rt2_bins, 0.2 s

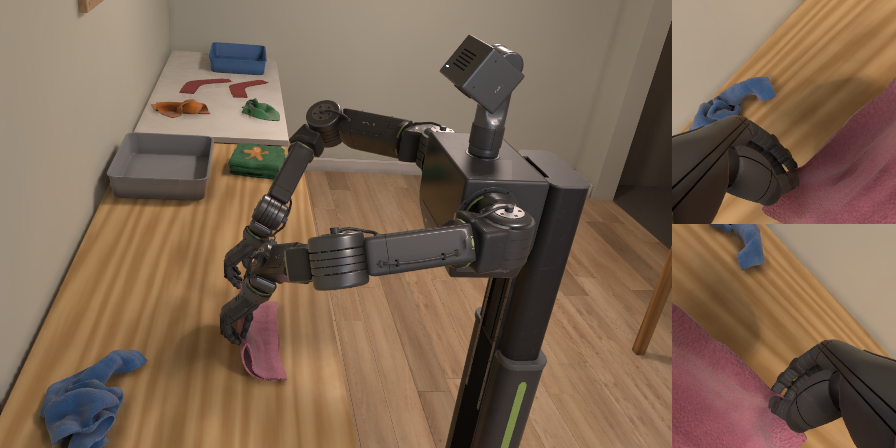R 522 -192 94, -20 0 -98, 98 -1 -20, 0, tips 15 35 102, 18 49 105, 3 48 104, -10 44 102, -23 46 92. L 526 16 95, -20 1 -98, -98 2 20, 1, tips 14 -35 103, 19 -49 105, 4 -48 104, -11 -44 102, -23 -45 92. Base. Camera 551 1151 964, -16 -88 -46, -99 13 10

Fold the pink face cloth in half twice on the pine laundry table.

0 140 128 117 128 137 128 255 128 128 128 128 128 128 128 128 128 128 128 128 128 128 128 139 128 117 128 137 128 255 128 128 128 128 128 128 128 128 128 128 128 128 128 128 128 128 128 128
